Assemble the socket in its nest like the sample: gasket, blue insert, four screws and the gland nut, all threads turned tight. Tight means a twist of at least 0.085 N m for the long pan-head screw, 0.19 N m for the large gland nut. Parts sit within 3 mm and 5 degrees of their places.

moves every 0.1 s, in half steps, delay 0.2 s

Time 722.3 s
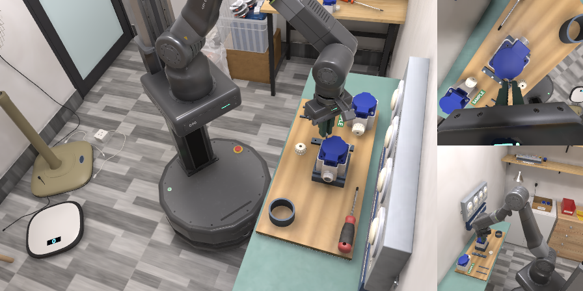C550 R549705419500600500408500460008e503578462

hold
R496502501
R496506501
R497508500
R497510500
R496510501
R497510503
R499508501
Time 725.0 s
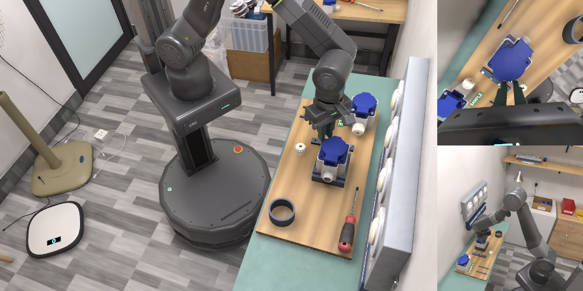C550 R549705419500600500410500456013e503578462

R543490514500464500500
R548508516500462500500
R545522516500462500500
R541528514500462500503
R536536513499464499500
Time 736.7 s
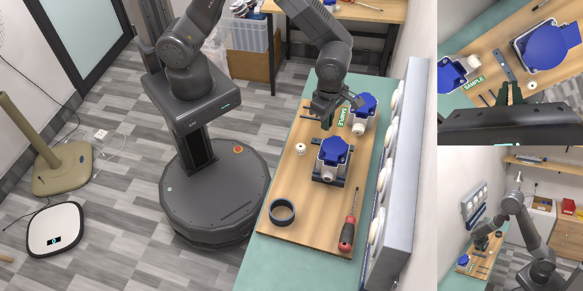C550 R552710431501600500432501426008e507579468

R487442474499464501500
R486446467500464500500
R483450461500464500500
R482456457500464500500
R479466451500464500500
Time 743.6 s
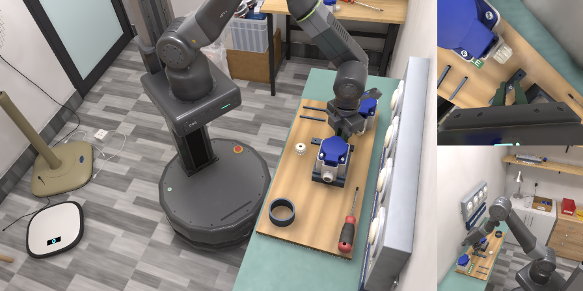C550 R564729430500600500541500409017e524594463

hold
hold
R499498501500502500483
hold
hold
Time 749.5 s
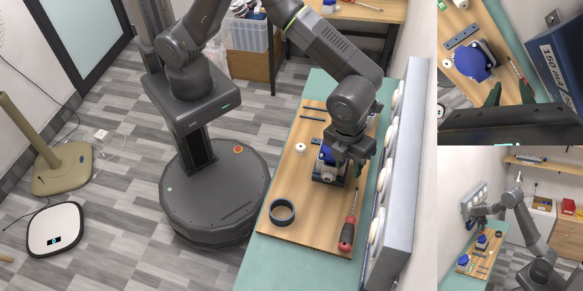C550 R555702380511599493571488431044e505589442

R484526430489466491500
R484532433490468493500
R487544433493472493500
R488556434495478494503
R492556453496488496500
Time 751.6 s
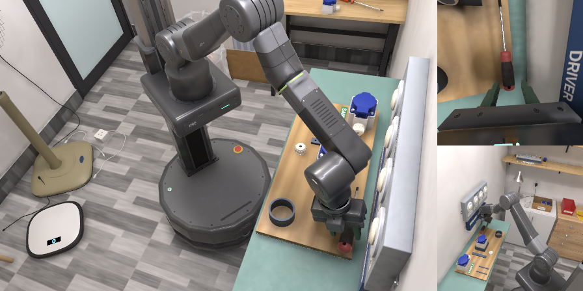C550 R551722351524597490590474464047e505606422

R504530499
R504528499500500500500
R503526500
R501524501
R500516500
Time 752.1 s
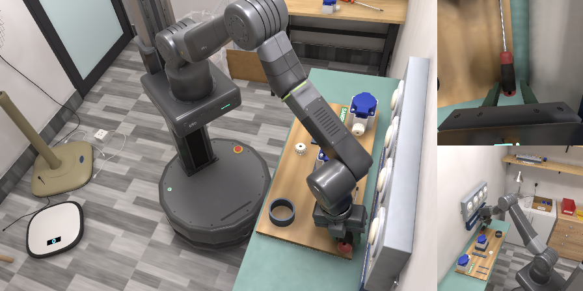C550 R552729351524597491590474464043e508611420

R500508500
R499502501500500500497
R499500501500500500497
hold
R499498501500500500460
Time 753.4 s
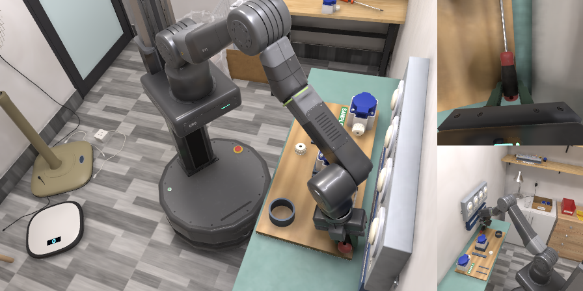C550 R552728351522597489590475465032e507608421

R424422480472492520500
R416426480469492523500
R412432478469494523500
R410434477469494523500
R407438477469494523500
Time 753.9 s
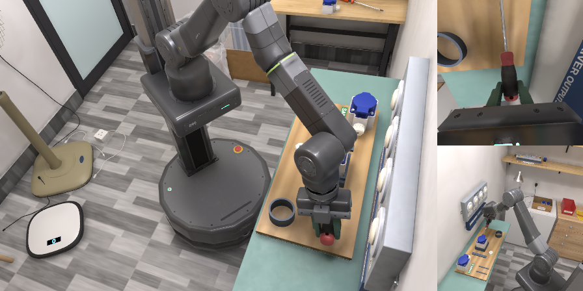C550 R534708346507594468596484476032e498593430

R409444478472494523500
R423464482477494519500
R441484487481494515500
R466496493488496508500
hold
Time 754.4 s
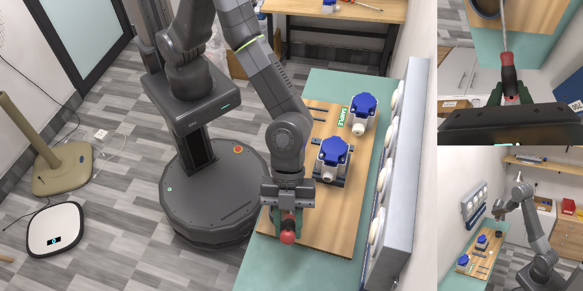C550 R511695340492583445599498484032e488585433

hold
hold
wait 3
R501506510
R502516520
R502520523
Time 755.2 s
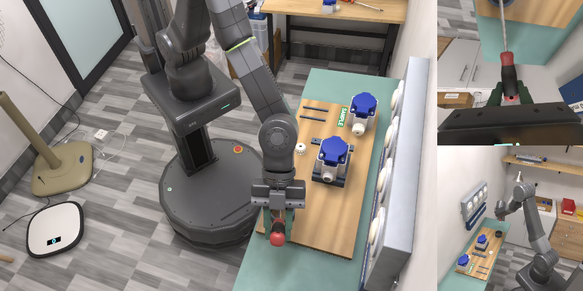C550 R509695340491581442599500485032e487585433

R502520523499500501500
R502522523
R502520523
R503512524503500497500
R503500530509500497500
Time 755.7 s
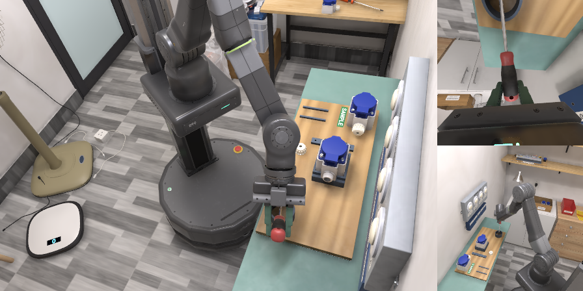C550 R509701345490581442599501485032e489586433

R503480535517500498500
R504466545524502497500
R508462555531502495500
R509462563536500494500
R510466567538500494500
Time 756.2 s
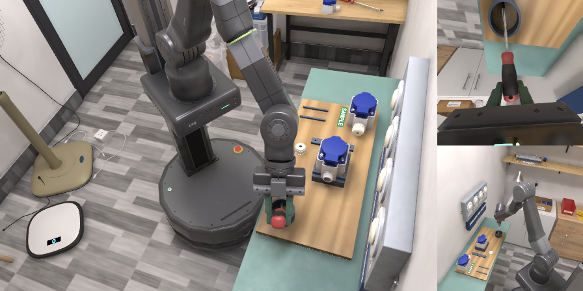C550 R511698354492588453599500484032e488580441

R510470570538500494500
R510478564536500494500
R508482555530500494500
R507488548526500495500
R506492541521500497500
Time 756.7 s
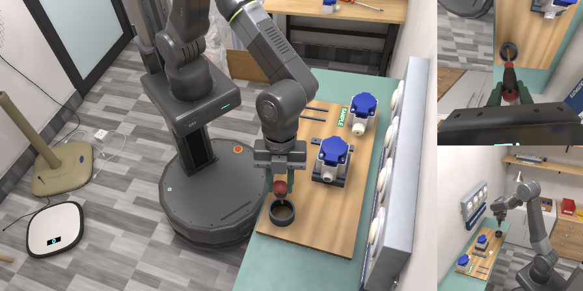C550 R514690371497598482599500485032e485575447

R504496537520500498500
R503496535519500496500
R501498524514500498500
R500498511
hold
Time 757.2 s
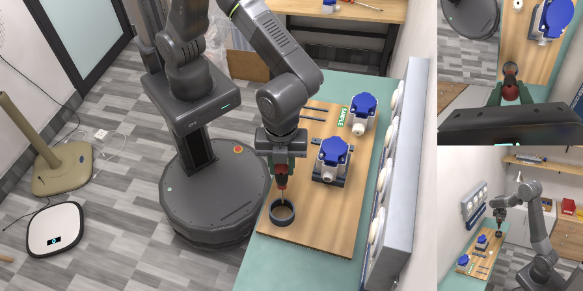C550 R515689380500600499599500485032e484575448

hold
R496472493503506500500
R498446486503512500500
R509434497500516500500
R522436521499522499500
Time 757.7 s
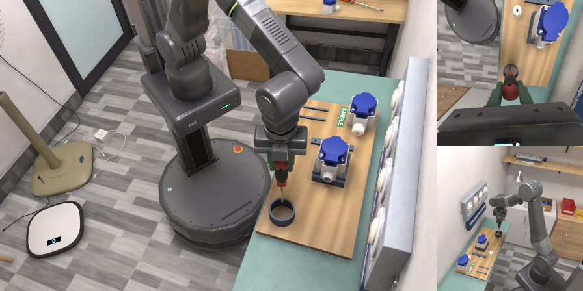C550 R515683379500600501598501481031e483574449

R533444538499530499500
R537458545500534500500
R539468548501536501500
R541472550500538500500
R542474551500538500500
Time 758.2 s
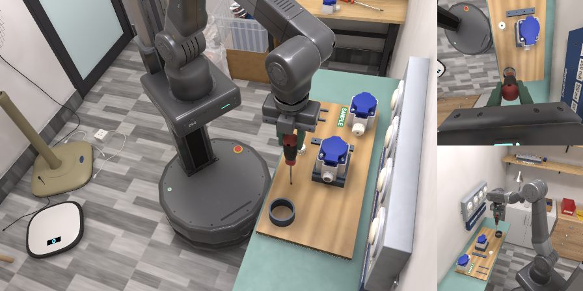C550 R524670388500600501589501454031e481570458

R542474551500536500500
R542476551500536500500
R542478551500538500500
R542480551500538500500
R542482551501538499500
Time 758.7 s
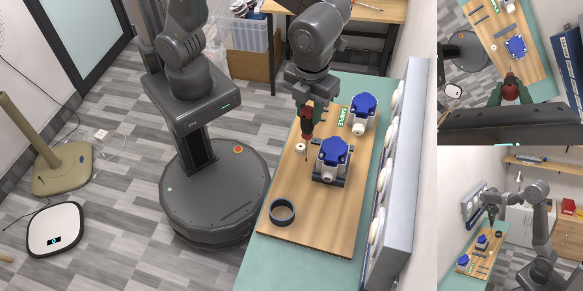C550 R535664402500600501568501427031e482567466

R542486551501538499500
R542490551500536500500
R537500545500534500500
R528508536500530500500
R515508522
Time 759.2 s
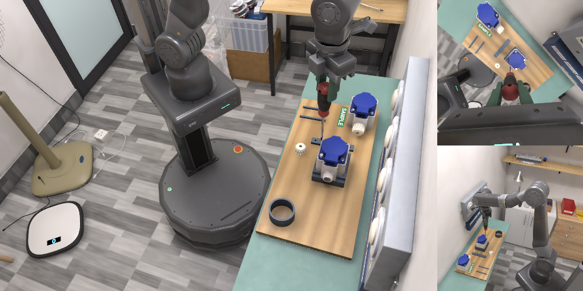C550 R547662415500600501539500408031e484567472

R504502507501506499500
hold
R496498498500500500500
hold
hold
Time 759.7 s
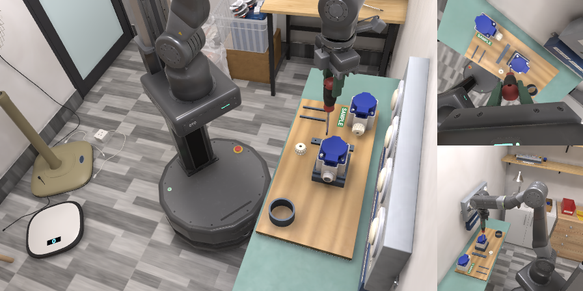C550 R549663417500600501532501405031e485567472

hold
R499498501497500500500
R499498501497498500500
R497498503500490500500
R497496503500484500500
R500496503500482500500
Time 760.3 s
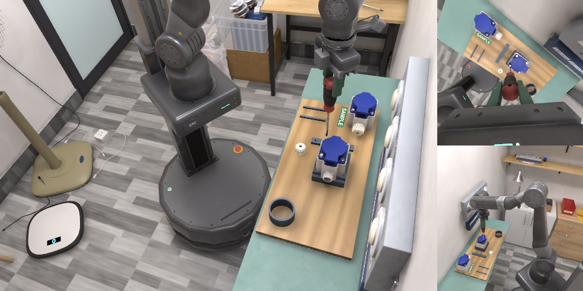C550 R549663417500600500535500406031e485567472

R498496504500478500500
R497498503500454500500
R496500501500426500500
R497500500500414500500
R497500500500412500500
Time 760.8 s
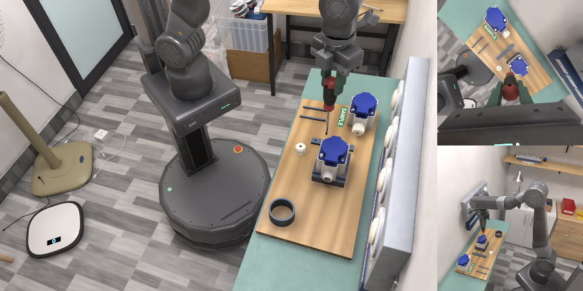C550 R549663418500600500567500426031e485567473

R497498500499412499500
R496498501500412497500
R496498501500412500500
R497500500500416500500
R497502500500438500500
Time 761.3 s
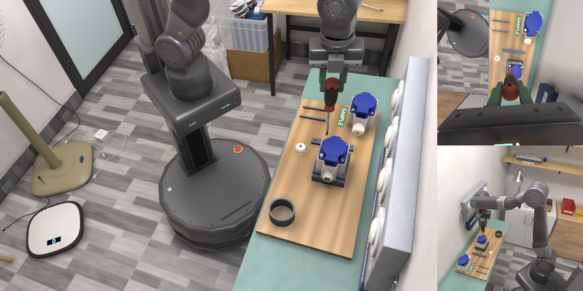C550 R549663418500600500600500499031e484567473

R497504500500460500500
R497506500500472500500
R499508501500474500500
R497506500500476500500
R497504500500478500500
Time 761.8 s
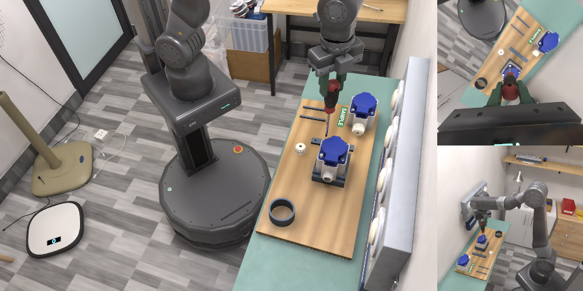C550 R549665418500600500592500539031e485567472

hold
R499500501500496500500
hold
hold
hold
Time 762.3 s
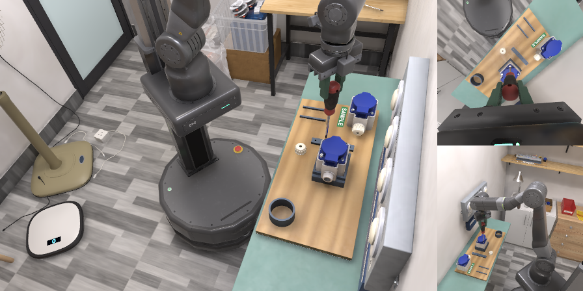C550 R549666417500600500588500548031e485568472

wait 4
R496498501
hold
hold
hold
R497504500
R496510501
R497512503
R499510501499508499500
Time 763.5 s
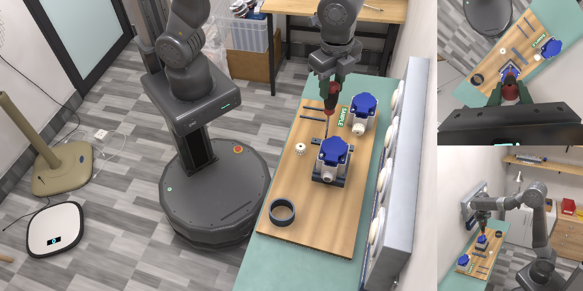C550 R549666417500600500588500548031e486568472

R497508503500544500500
R499508501500584500500
R499508501500602500500
R499508501500606500500
R499508501501608499500
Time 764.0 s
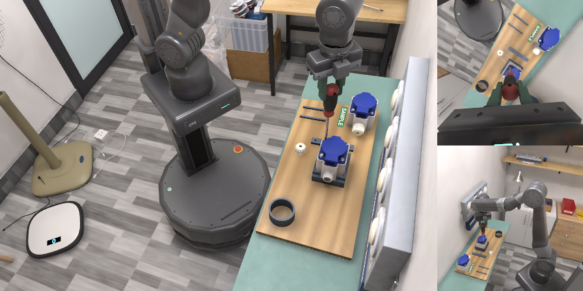C550 R549668418500600499600500509031e486568472

R500508500503608500500
R500508500501608501500
R500508500500608500500
R499508501500608500500
R499508501500608500500
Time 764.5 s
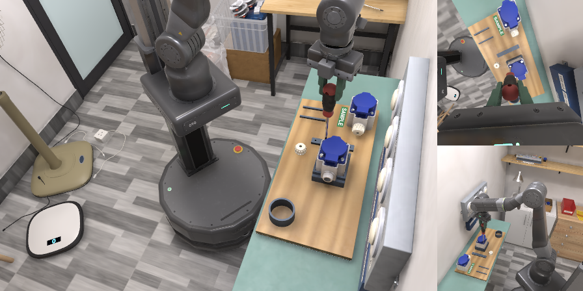C550 R549668418500600500562500422031e486568472

R500508500500608500500
R499508499500608500500
R499508499503608500500
R499508499500608500500
R497508500500608500500
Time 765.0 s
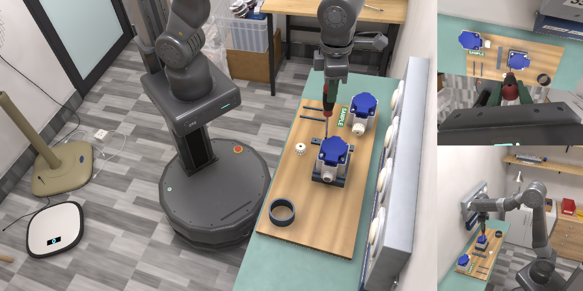C550 R549668418500600499468499405031e486568472

R497508500500608500500
R497508500500608500500
R497508500501608501500
R497508500501608501500
R497508500500608500500
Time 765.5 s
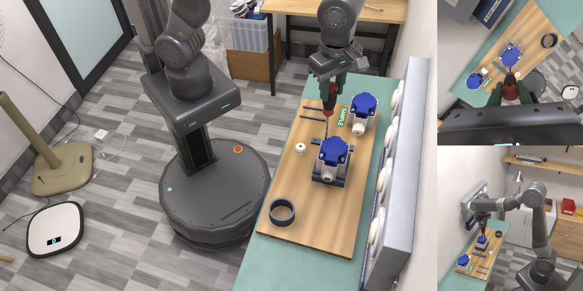C550 R549668417500600499403500475031e486568471

R496508501500608500500
R496508501500608500500
R497508500503608500500
R497508500503608500500
R496508501501608501500
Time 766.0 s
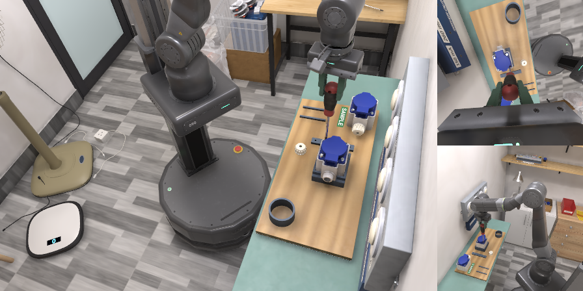C550 R549668417500600499426501568031e486568471

R497506503500600500500
R497500503500564500500
R499494501501518501500
R499494501501460501500
R497496500500416500500
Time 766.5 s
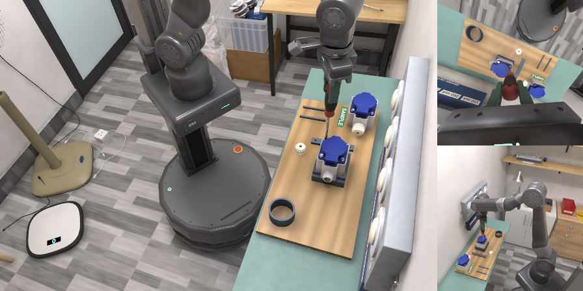C550 R549668417500600500494500600031e486568472

R497498500500398500500
R499496501500394500500
R499498501500392500500
R499498501500392500500
R499498501500394500500
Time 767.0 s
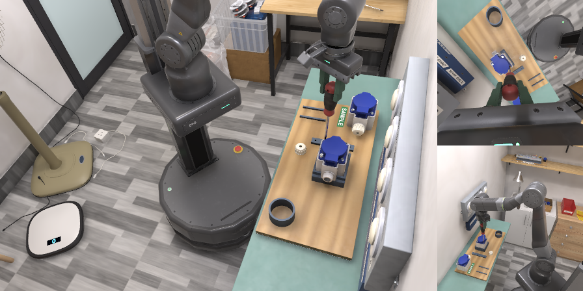C550 R549667417500600500424500565031e486568472

R499498501500394500500
R499498501500392500500
R499498501500392500500
R499498501500394500500
R499498501500394500500
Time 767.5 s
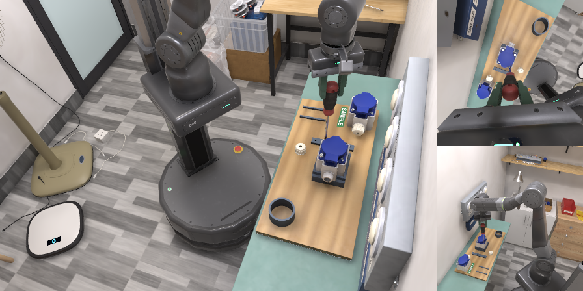C550 R549667417500600500404500471031e486568472

R497498503500392500500
R497498503500392500500
R497498503500392500500
R499498501500392500500
R497498500500394500500
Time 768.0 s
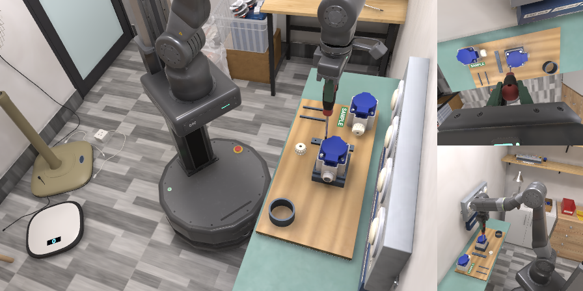C550 R549667418500600500473500404031e486568472

R496500501500394500500
R496500501500392500500
R496498501500392500500
R497498500500394500500
R497498500500394500500
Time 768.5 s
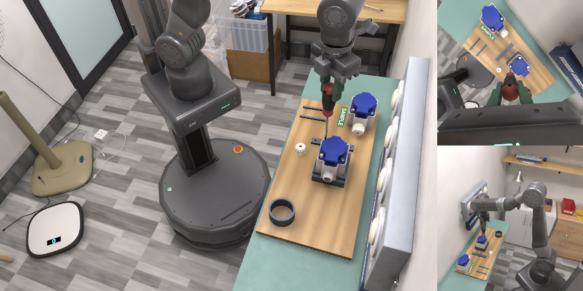C550 R549667418500600500566500425031e486568472

R497498500499392499500
R496498501499400499500
R496504501500438500500
R499510501500476500500
R499508501
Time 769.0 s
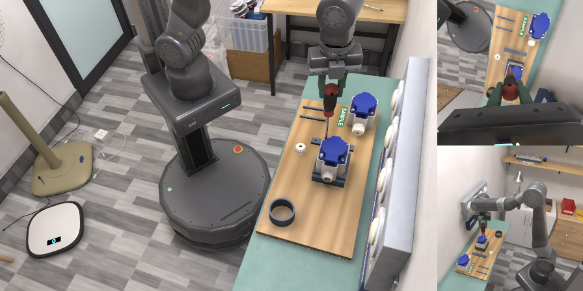C550 R549667418500600500600500509031e486568472

hold
hold
R499508501501546501500
R499508501501590501500
R499508501500608500500
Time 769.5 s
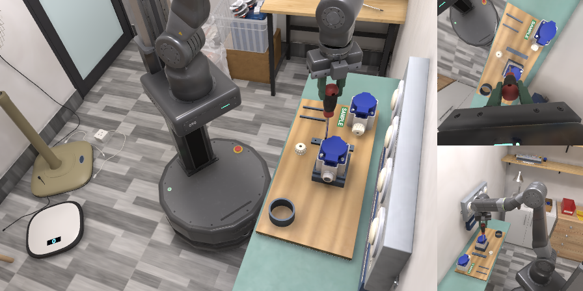C550 R549668418500600499599500510031e486568472

R499508501500610500500
R499508501500610500500
R500508500500610500500
R500508500500610500500
R500508500501610499500
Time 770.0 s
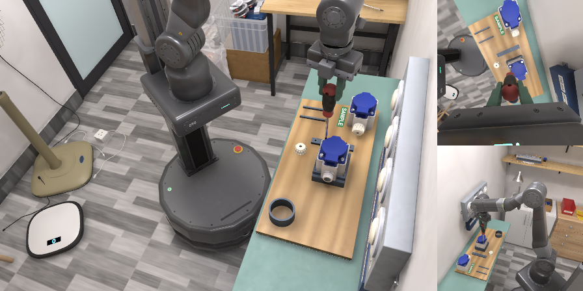C550 R549668418500600499564499423031e486568472

R497508500501608499500
R499508499500608500500
R500508500501610501500
R500508500501610501500
R497508500500610500500
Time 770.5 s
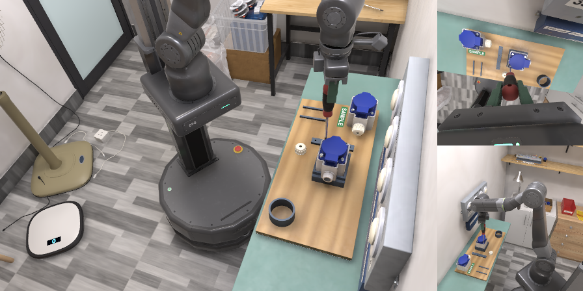C550 R549668418500600500470500404031e486568471

R497508500500610500500
R497508500500610500500
R497508500500610500500
R497508500500610500500
R496508501500610500500
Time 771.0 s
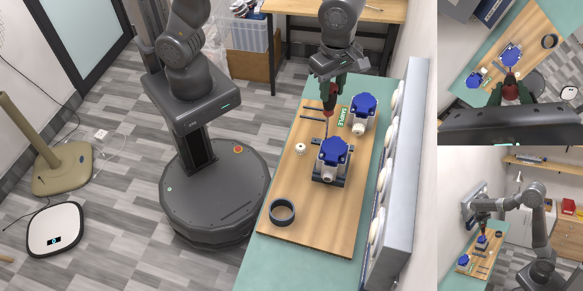C550 R549668417500600500404500474031e487568471

R496508501500610500500
R496508501500610500500
R497508500503610500500
R497508500503610500500
R496508501500610500500
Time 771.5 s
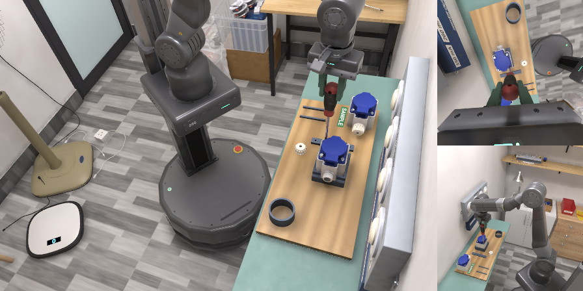C550 R549668417500600500426500567031e486568471

R497506503500602500500
R497500503500566500500
R499494501501518501500
R499494501501462501500
R497496500500418500500
